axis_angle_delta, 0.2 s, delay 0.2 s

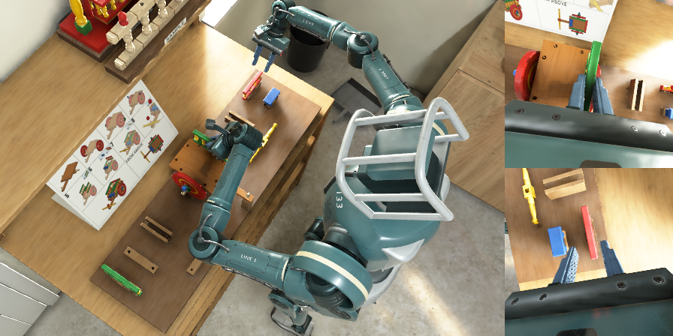R 573 -370 136, 0 51 -86, 100 0 0, 38. L 527 -11 194, 58 -1 -82, -1 -100 0, 13. Base. Camera 140 535 1547, 16 -37 -92, -84 -54 7

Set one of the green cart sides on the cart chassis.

right position: 0.0 0.0 0.0
left position: -0.1 0.3 -1.7; rotation: -0.65 0.76 0.03 0.5; gripper: 0.0
base: 0.0 0.0 0.0
